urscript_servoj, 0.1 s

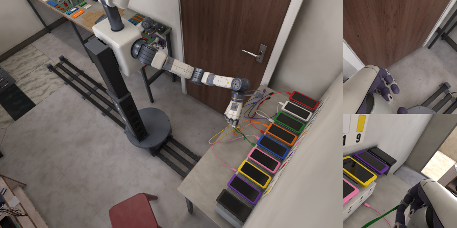R joints 44 35 71 79 -75 -91 66, 155 -810 1048, -7 -23 -97, -96 -26 13, 0, tips 18 42 106, 19 52 109, 7 44 65, -10 42 57, -22 41 52. L joints 15 27 -27 126 52 -96 54, 366 62 946, -51 -44 -74, -86 21 47, 14, tips 17 -26 106, 17 -67 108, 7 -43 74, -10 -40 66, -21 -39 60. Torso joints 768. Base. Camera -430 -1065 2104, 31 45 -84, 72 -69 -10
servoj([0.7667, 0.6076, 1.2404, 1.3763, -1.3110, -1.5947, 1.1435]) # right
rq_move(255) # right
set_thumb([0.018, 0.042, 0.106]) # right
set_index([0.019, 0.052, 0.109]) # right
set_middle([0.007, 0.044, 0.065]) # right
set_ring([-0.010, 0.042, 0.057]) # right
set_little([-0.022, 0.041, 0.052]) # right
servoj([0.2564, 0.4728, -0.4723, 2.2025, 0.9052, -1.6799, 0.9476]) # left
rq_move(218) # left
set_thumb([0.017, -0.026, 0.106]) # left
set_index([0.017, -0.067, 0.108]) # left
set_middle([0.007, -0.043, 0.074]) # left
set_ring([-0.010, -0.040, 0.066]) # left
set_little([-0.021, -0.039, 0.060]) # left
set_torso([0.768])
set_base([0.000, 0.000, 0.0000])

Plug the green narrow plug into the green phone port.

servoj([0.7336, 0.5506, 1.2903, 1.4822, -1.2989, -1.5949, 1.1174]) # right
set_thumb([0.019, 0.047, 0.104]) # right
set_index([0.020, 0.046, 0.105]) # right
set_little([-0.021, 0.041, 0.052]) # right
servoj([0.2528, 0.4761, -0.4688, 2.2046, 0.9078, -1.6779, 0.9455]) # left
rq_move(216) # left
set_thumb([0.017, -0.026, 0.107]) # left
set_middle([0.007, -0.043, 0.075]) # left
set_little([-0.021, -0.039, 0.059]) # left
set_base([0.000, 0.000, 0.0002])
